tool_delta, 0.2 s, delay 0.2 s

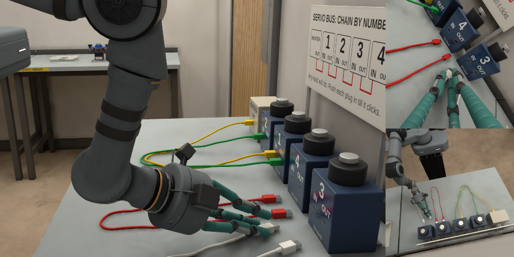R 113 371 611, 81 47 35, 44 -88 19, 19. Base. Camera 1195, 0 31 95, 100 1 0

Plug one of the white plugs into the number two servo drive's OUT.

R514539486500499501481 B500500500
